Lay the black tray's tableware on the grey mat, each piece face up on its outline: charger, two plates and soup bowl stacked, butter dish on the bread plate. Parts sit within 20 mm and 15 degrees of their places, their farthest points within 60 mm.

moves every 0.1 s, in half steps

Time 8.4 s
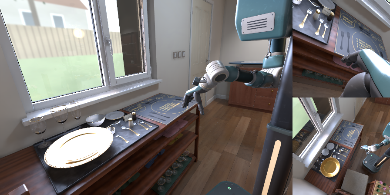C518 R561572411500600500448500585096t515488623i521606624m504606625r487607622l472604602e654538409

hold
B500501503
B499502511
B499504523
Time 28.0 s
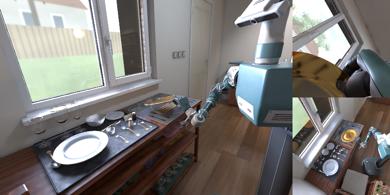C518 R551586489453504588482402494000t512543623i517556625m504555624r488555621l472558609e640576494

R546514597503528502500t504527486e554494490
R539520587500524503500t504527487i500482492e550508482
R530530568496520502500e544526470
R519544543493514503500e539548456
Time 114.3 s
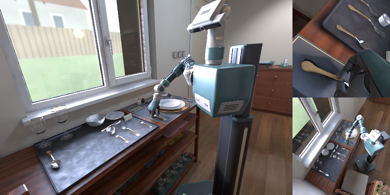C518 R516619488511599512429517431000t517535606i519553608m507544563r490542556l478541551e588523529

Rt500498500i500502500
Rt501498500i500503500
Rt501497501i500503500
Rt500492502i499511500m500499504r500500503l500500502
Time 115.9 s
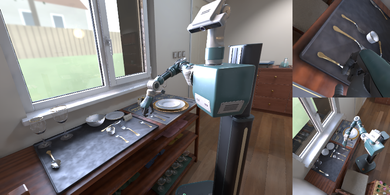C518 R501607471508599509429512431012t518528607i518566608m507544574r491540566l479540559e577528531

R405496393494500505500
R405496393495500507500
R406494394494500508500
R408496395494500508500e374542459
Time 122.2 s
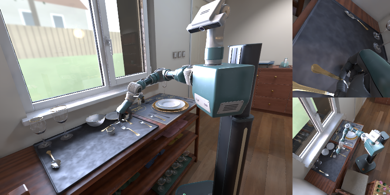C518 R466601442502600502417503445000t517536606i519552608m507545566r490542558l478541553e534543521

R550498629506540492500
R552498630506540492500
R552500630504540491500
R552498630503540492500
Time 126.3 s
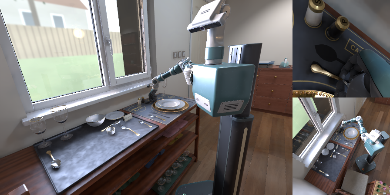C518 R517618575522594476435533569000t517535607i519553608m507545566r490542558l478541553e585528530

Rt500498500i500503500
Rt500497500i500503500
Rt500492501i499510499m500499503r500500502l500500502
Rt500493500i499510500m500499505r500499505
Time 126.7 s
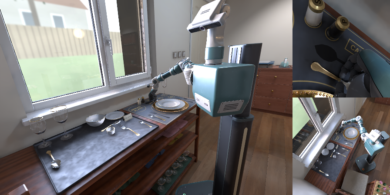C518 R517618575522594476435533569005t518531607i519558608m507544566r490542559l478541553e585528530

Rt500497500m500500506r500500504l501498503
Ri499503500m500500505r500500503l501498503
R501494498r500500502
R501486498i499501500m499500502r500500502l500499502
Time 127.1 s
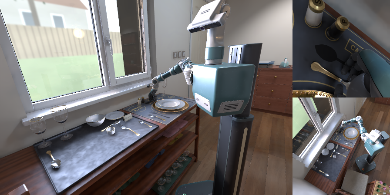C518 R517618575522594476435533569011t518528607i518565608m507544572r490541563l479539557e585528530

R499470494500498500500r500500502l500500502e508502499
R494454488500494500500r500500502e514502498
R484444474502484501500m500500501
R471444457503472502500r500499501l501500501
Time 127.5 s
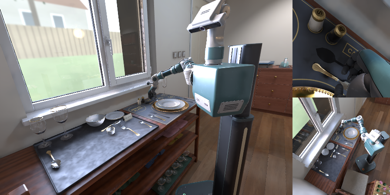C518 R516612574523594476434533567012t518528607i517566608m506544574r490541565l478539559e589527529

R458454438504460505500
R447470423503450507500
R441486411504444508500
R436496407504442508500
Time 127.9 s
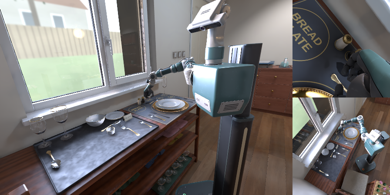C518 R506604560525596488413528541012t518528607i517566608m506544574r490540566l479539560e590527529

R436500407503442510500
R437500409500442510500
R439498410500440510500
R439498410500440510500
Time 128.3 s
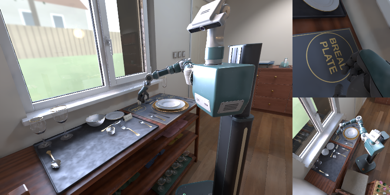C518 R493604542522598500402522504012t518528607i517566608m506544574r490540566l479539560e584529530

R439500410499440509500
R441500411499442509500
R441500411496442509500
R441500411496442509500
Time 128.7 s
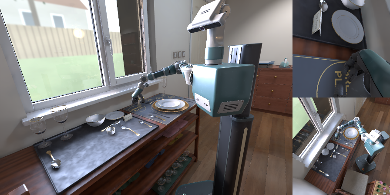C518 R480604525514599506408515464012t518528607i517566608m506544574r490540566l479539560e574532531

R441500411494440508500
R441500411494440508500
R440498413494442508500
R441498414493442507500
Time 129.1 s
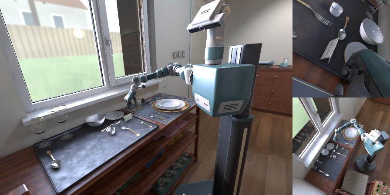C518 R468604507506600507430509429012t518528607i517566608m506544574r490540566l479539560e559536530

R441498414493440507500
R441500414491440506500
R441502414492440504500e396514460
R441502414492442504500
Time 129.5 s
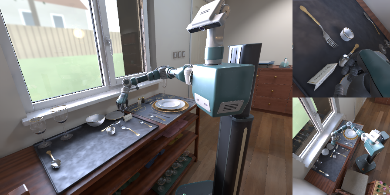C518 R455605490500600502464502407012t518528607i517566608m506544574r490540566l479539560e539539524

R438500414490442503500
R441502414492442501500
R443502418492444501500
R449502427493450500500
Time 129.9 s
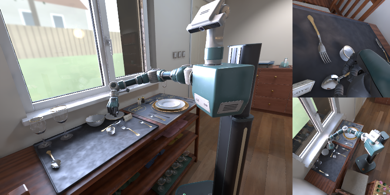C518 R443605473499600496504496400012t518528607i517566608m506544574r490540566l479539560e517543509

R460502442494460498500
R475500460497472500500
R486500478499484502500
hold
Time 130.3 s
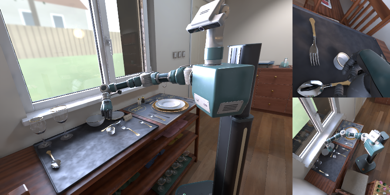C518 R436605464501600493525493404012t518528607i517566608m506544574r490540566l479539560e505546496

hold
R504498498
hold
hold
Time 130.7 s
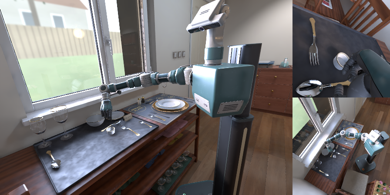C518 R436605464501600493526493404012t518528607i517566608m506544574r490540566l479539560e505546496

hold
hold
R504498501
hold
hold
R504498498
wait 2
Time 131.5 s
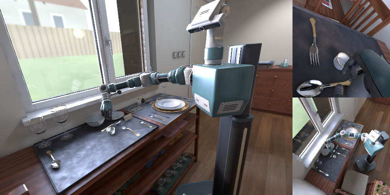C518 R436605464501600493526493404012t518528607i517566608m506544574r490540566l479539560e505546496

R504512498
R504526498
R504544498
R503550500
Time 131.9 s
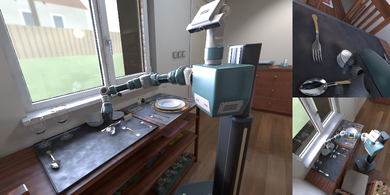C518 R436612464501600493526493404012t518528607i517566608m506544574r490540566l479539560e505548495

R503544500500500500500
R503532500e490512483
R504520498
R504512498
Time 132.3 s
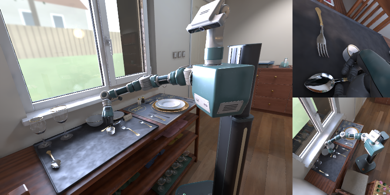C518 R436618464501600493526493404012t518528607i517566608m506544574r490540566l479539560e504551493

hold
hold
hold
R501500498t500503500i501497500
Rt500505500i501495500
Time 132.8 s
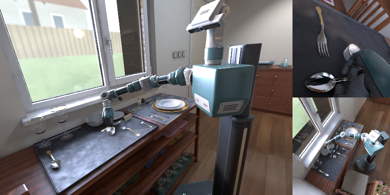C518 R436619464501600493526493404010t518529607i518565608m506544574r490540566l479539560e504551492

R504502498i501495500
Ri500495500
Ri500495500
Rt500501500i500495500
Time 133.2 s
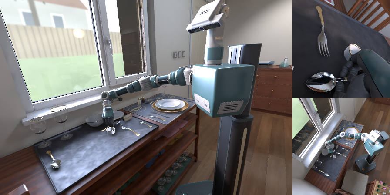C518 R436619464501600493526493404003t518533607i518559608m506544574r490540566l479539560e504552492

Rt500502500i501495500
Rt500503500i501495500
Rt500502499i500497499
Rt500501498i500498498m500500499r500500499
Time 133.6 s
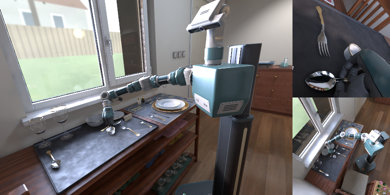C518 R436619464501600493526493404000t517535607i519555609m506544574r490540566l479539560e504552492

Rt501503497i501496497m500500497r500500497l500500498
Rt501504497i501496497l501500497
R502490497t501505498i501495498m500500497r500500497
R504482498m500500497r500500497l501501497
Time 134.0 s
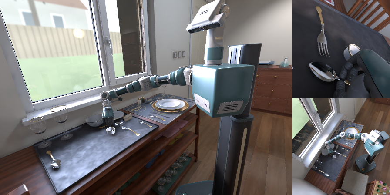C518 R436618464501600493526493404000t518536605i519553607m506544571r490540563l479539557e504552492

R503466500t500504499m500500497r500500497
R503452500t500505499m500500497r500500497l500500498
R502438497m500500497r500500497l500500498
R504432498i500495498m500500497l500500498
